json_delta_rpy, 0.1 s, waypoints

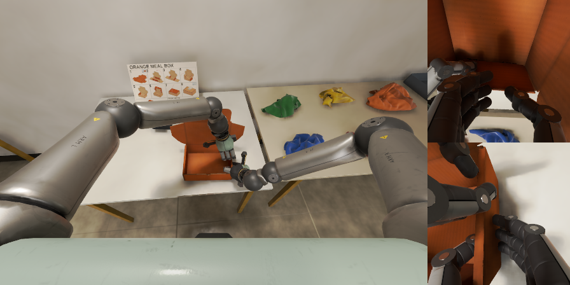R 490 -97 39, 60 21 -78, 7 -98 -21, 5, tips 0 -21 143, 23 0 145, 0 1 145, -23 3 144. L 544 -76 99, 2 -26 -97, 100 7 1, 19, tips 0 18 144, 23 -17 146, 0 -18 146, -23 -17 147. Base. Head 0 54. Camera 123 -1 777, 58 0 -81, 0 -100 0

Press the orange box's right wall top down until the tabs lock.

{"right": {"position": {"x": -1.9, "y": 2.3, "z": -5.4}, "rotation": {"roll": 0.1, "pitch": 0.8, "yaw": -0.2}, "grip": 0.00, "thumb": {"thumb_x": 0.0, "thumb_y": 13.9, "thumb_z": -5.7}, "index": {"index_x": 0.0, "index_y": -6.9, "index_z": -2.1}, "middle": {"middle_x": 0.0, "middle_y": -9.2, "middle_z": -3.1}, "ring": {"ring_x": 0.0, "ring_y": -8.0, "ring_z": -2.2}}, "left": {"position": {"x": -2.0, "y": 1.8, "z": -15.6}, "rotation": {"roll": 0.7, "pitch": 0.5, "yaw": 0.0}, "grip": 0.14, "thumb": {"thumb_x": 0.0, "thumb_y": 1.6, "thumb_z": 1.1}, "index": {"index_x": 0.0, "index_y": 0.4, "index_z": -0.1}, "middle": {"middle_x": 0.0, "middle_y": 2.3, "middle_z": 1.1}, "ring": {"ring_x": 0.0, "ring_y": 0.5, "ring_z": -0.3}}, "base": {"forward": 0.1, "left": -0.2, "turn_left": 0.0}, "head": {"pan": 0.2, "tilt": -0.1}}
